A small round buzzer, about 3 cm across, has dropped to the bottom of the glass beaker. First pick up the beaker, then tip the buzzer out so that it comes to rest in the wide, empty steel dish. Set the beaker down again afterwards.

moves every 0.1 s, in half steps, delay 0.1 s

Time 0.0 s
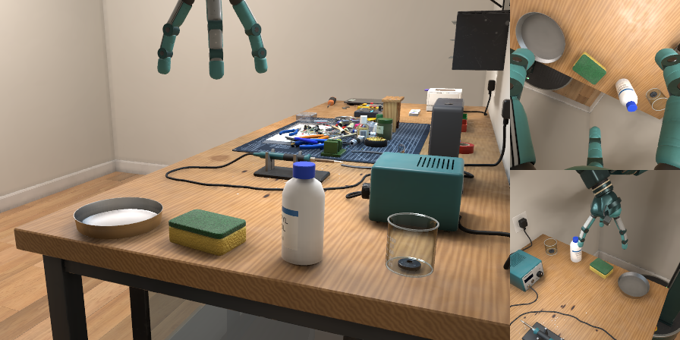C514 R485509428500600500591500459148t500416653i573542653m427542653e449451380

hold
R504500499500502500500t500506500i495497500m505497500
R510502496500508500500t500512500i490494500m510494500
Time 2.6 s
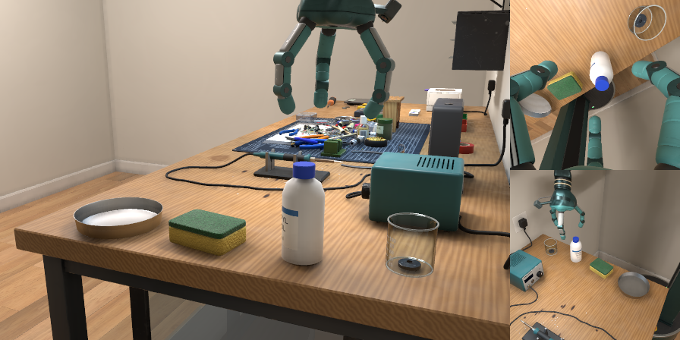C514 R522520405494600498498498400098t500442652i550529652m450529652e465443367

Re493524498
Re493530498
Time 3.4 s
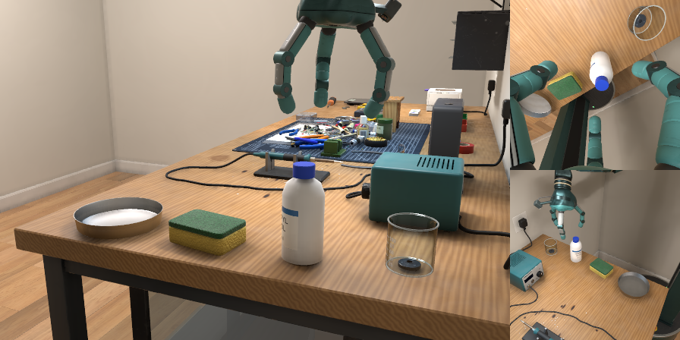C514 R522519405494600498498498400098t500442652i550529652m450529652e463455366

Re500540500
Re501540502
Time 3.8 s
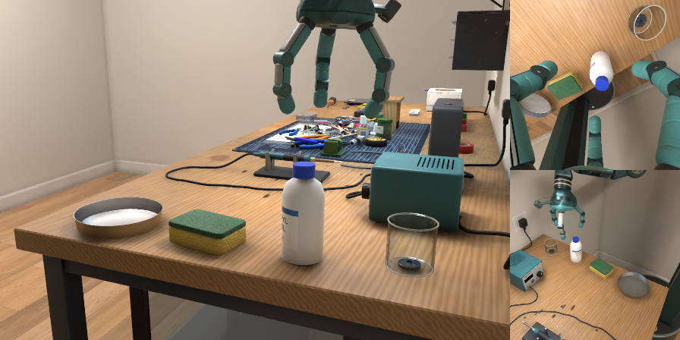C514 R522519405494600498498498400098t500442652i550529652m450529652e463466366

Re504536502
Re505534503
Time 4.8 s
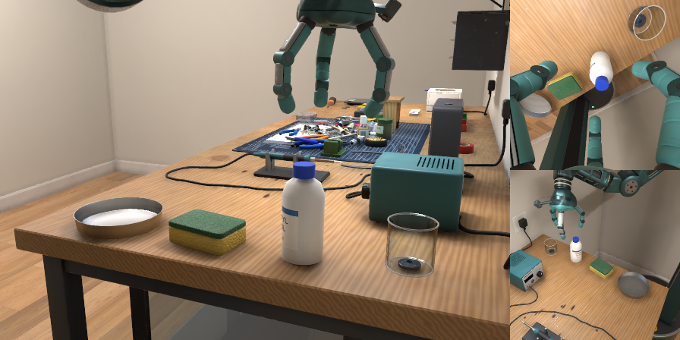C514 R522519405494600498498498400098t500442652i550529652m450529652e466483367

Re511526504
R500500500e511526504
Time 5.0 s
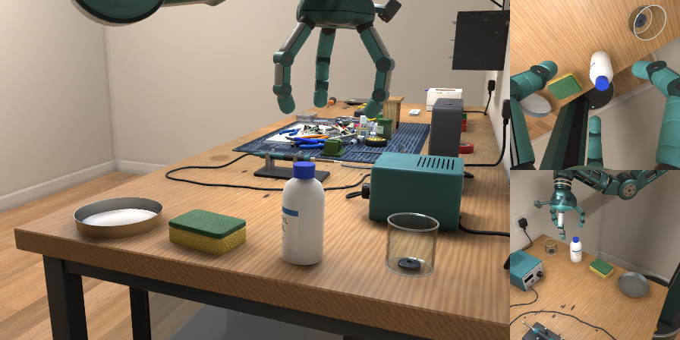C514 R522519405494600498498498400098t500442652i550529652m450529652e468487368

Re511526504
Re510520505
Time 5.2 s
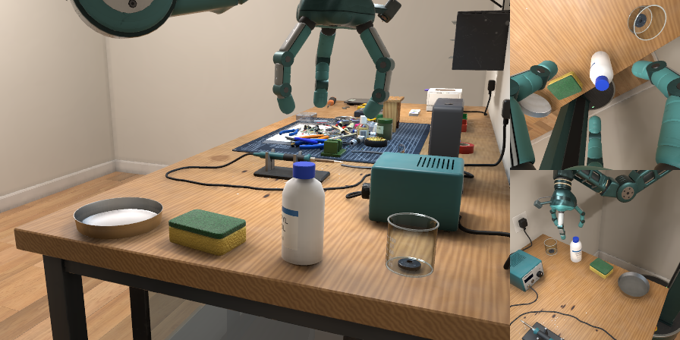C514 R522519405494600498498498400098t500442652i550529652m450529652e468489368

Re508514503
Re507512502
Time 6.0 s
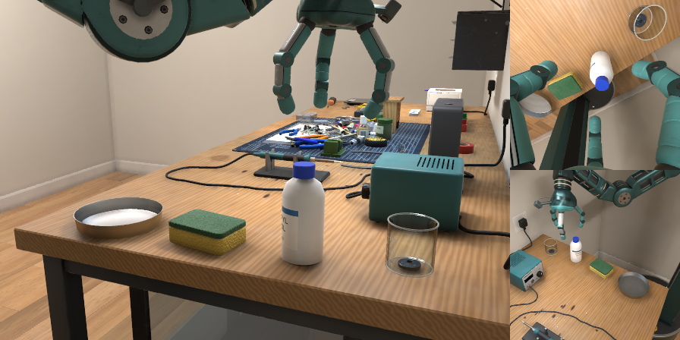C514 R522519405494600498498498400098t500442652i550529652m450529652e471494369

hold
hold
R504494499502502496500
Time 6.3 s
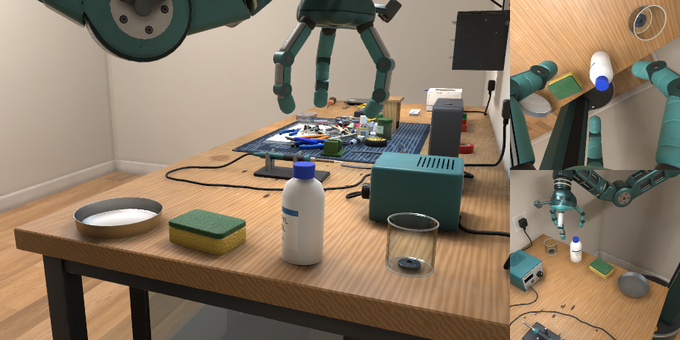C514 R522519405494600498498498400098t500442652i550529652m450529652e471494369

R511486501505506493500
R526476499509512486500
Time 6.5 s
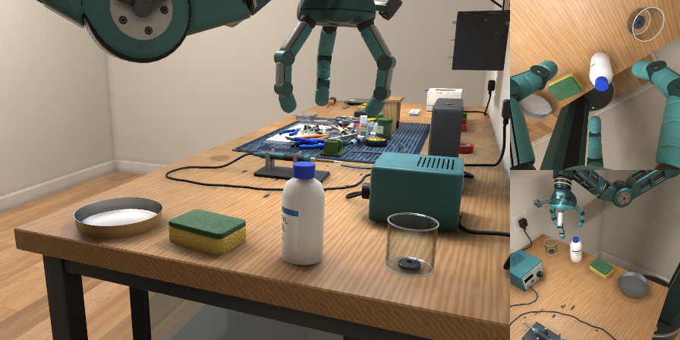C514 R523518405496600499496499400098t500442652i550529652m450529652e471494369

R539468495514520482500
R553478488518532484500
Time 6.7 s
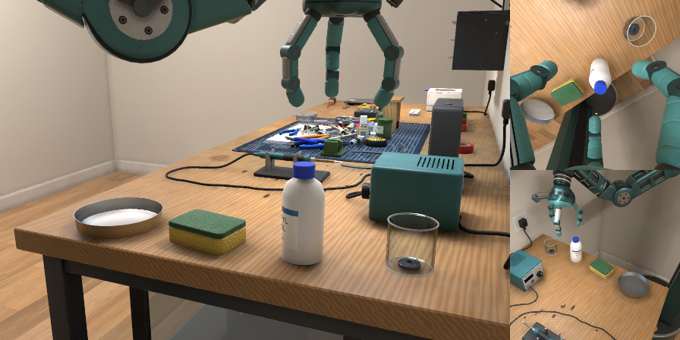C514 R526516405501600503492503400098t500442652i550529652m450529652e471494368

R565500477519542491500
R563542466517546507500
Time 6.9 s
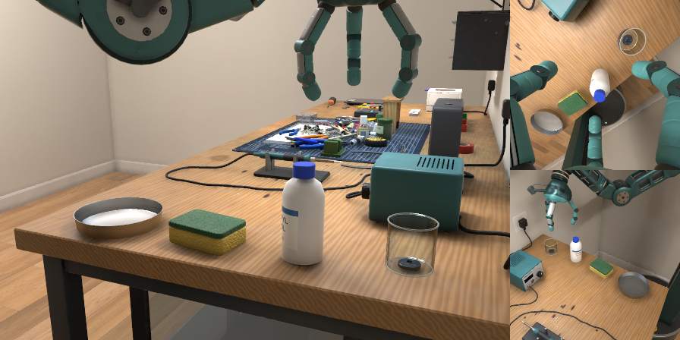C514 R532514403507599510479511403098t500442652i550529652m450529652e472494366

R553578461513546518500
R539596460510544523500
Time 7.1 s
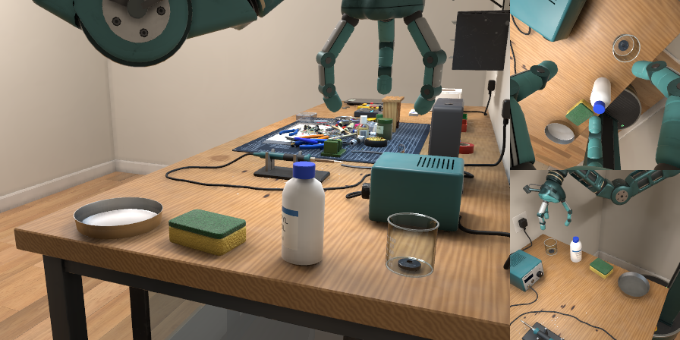C514 R539519400504599514462515409098t500442652i550529652m450529652e472495362

R527594461507540523500
R519580462506534519500
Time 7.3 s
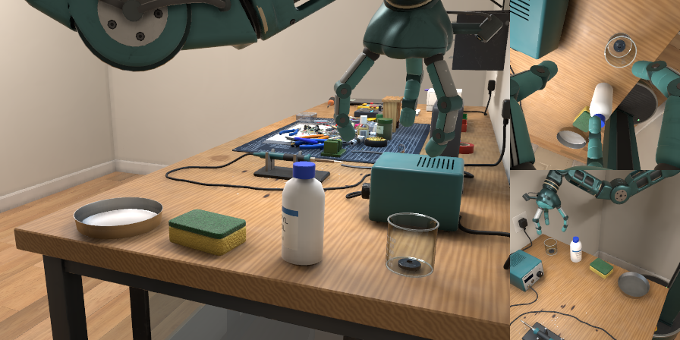C514 R543532394496598518443513419098t500442652i550529652m450529652e473496358

R516560467505526512500
R514536477504518505500
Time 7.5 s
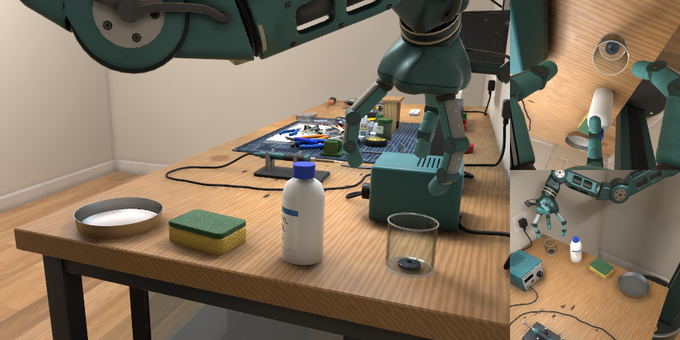C514 R544538391493598520436511424098t500442652i550529652m450529652e473496357

R510520484501514502500
R505510493
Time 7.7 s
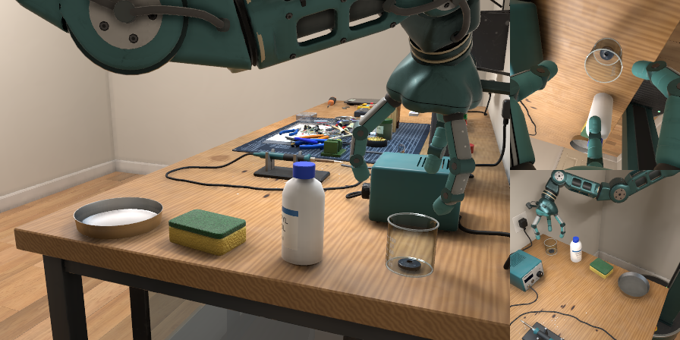C514 R546541389493597522430511429098t500442652i550529652m450529652e473496355

R502504499
hold
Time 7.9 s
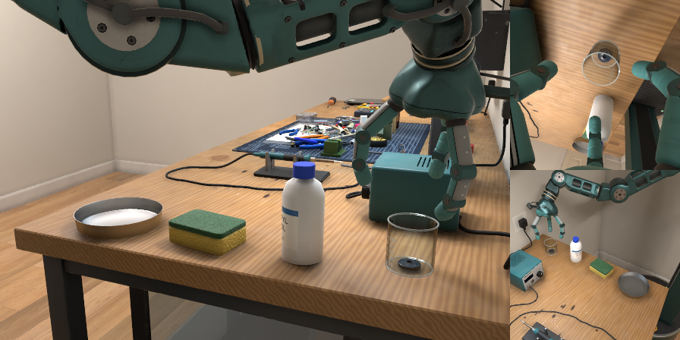C514 R546542389494597522430511430098t500442652i550529652m450529652e473496355

hold
R500502500t500506500i495497500m505497500
R501508502
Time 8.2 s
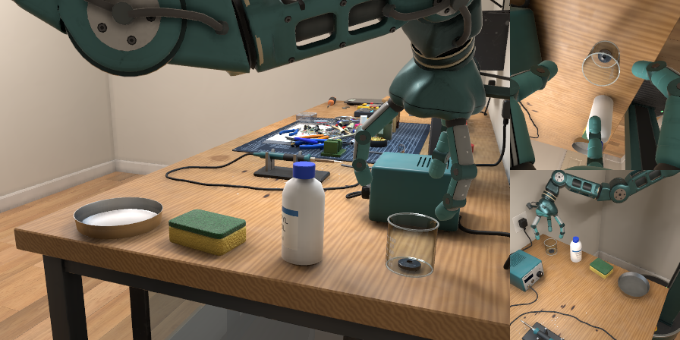C514 R546542389494597521430511430098t500442652i550529652m450529652e473496355

R501516502t500505500
R501524502502500499500t500505500i495497500m505497500
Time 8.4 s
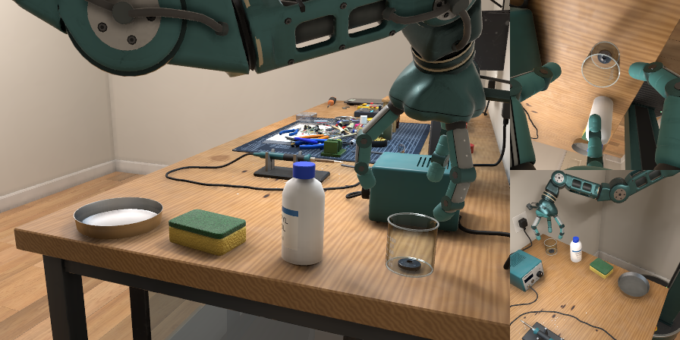C514 R547543389494598521430511429088t500447652i546526652m454526652e473496355

R501534502t500505500
R502538499t500505500i496497500m504497500
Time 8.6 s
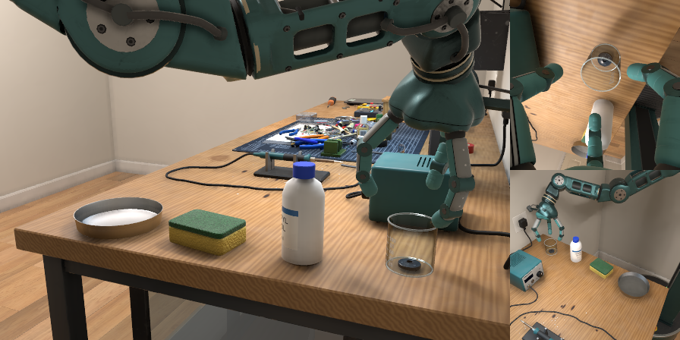C514 R547547389494597522430512430082t500451652i543525652m457525652e473497355

R502540499t500505500i496498500m504498500
R500540500t500505500i496498500m504498500
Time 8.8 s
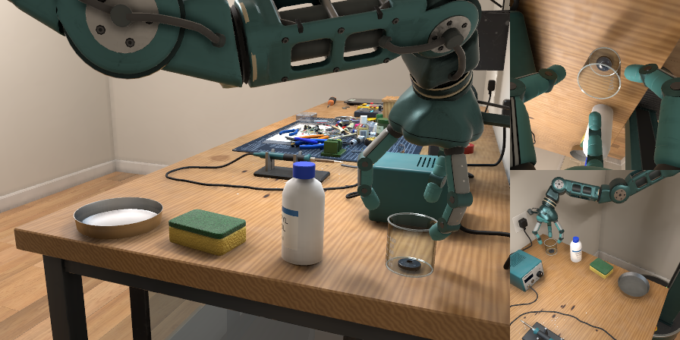C514 R547551389494597522430512430077t500454652i541524652m459524652e473497355

R500534500t500505500i496498500m504498500
R500528500t500504500i496498500m504498500
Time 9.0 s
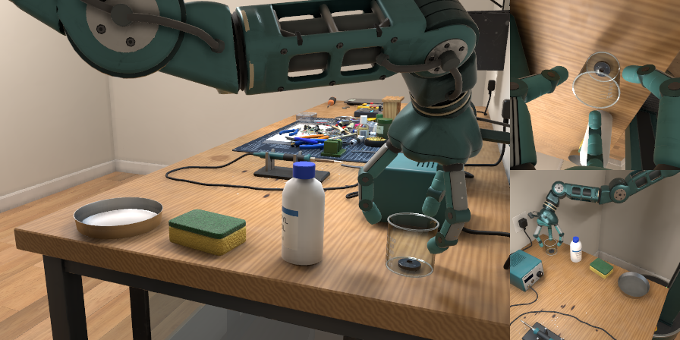C514 R547555389494597522430512430072t500457652i539522652m461522652e473496355

R500520500t500504500i496498500m504498500
R500512500t500504500i496498500m504498500
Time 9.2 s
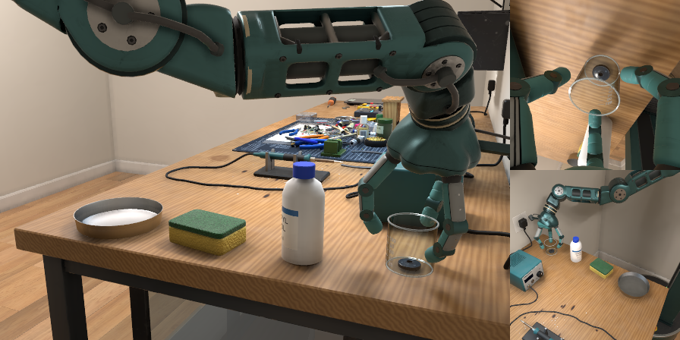C514 R547558389494597522430512430067t500459652i537521652m463521652e473496355

Rt500504500i496498500m504498500
Rt500504500i496498500m504498500
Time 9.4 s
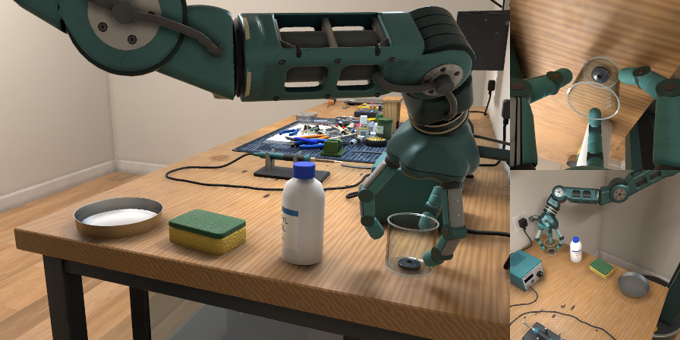C514 R547558389494597522430512430063t500461652i535520652m465520652e473496355

Rt500504500i496498500m504498500
R500500500t500504500i496498500m504498500
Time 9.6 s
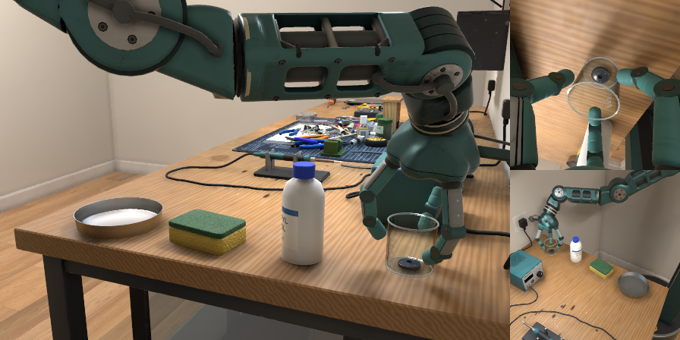C514 R547558389494597522430512430058t500463652i533519652m467519652e473496355

Rt500499500i501500500m504498500
Rt500503499i496498499m504498499
Rt500508498i489494497m510494497
Rt500514496i483490494m515491494
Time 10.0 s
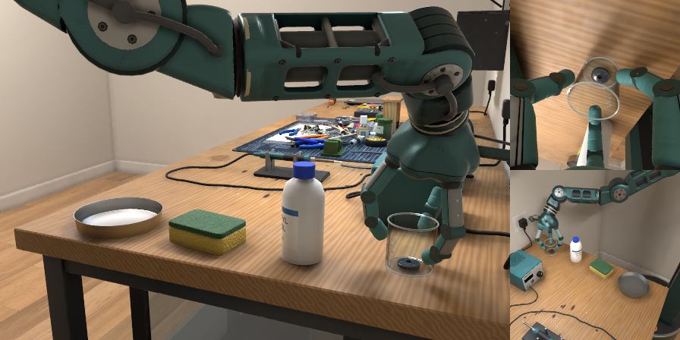C514 R547558389494597522430512430055t500464652i532519652m469518652e473496355

Rt500514496i483490494m516491494
hold
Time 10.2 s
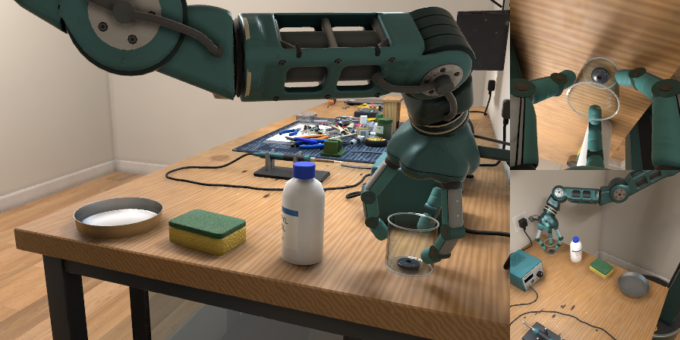C514 R547558389494597522430512430053t500465652i531518652m470517652e473496355

R500498500
R500490506
R499480514499498498500
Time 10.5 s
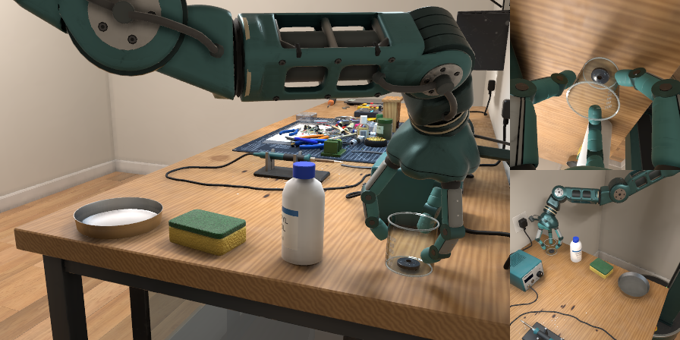C514 R547558389494597522430512430053t500465652i531518652m470517652e473496355

R498468534496496495500
R492458555492492494500
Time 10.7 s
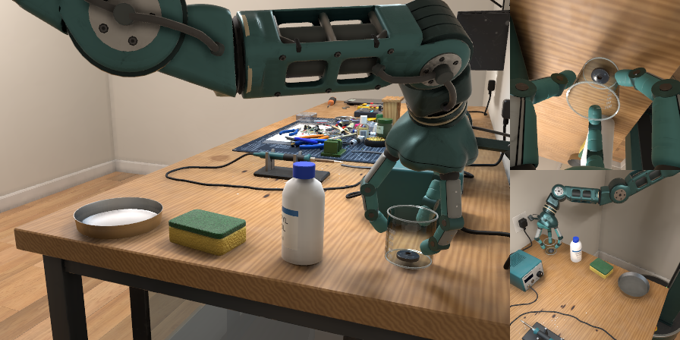C514 R547554392495598521431512428053t500465652i531518652m470517652e472497357

R481454573484488488500
R468456582478484482500
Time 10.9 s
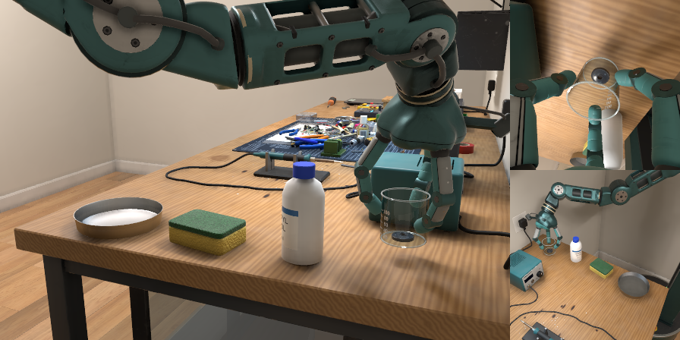C514 R546550398497598517434511426053t500465652i531518652m470517652e472497359

R452460579476480479500
R442462570476480479500
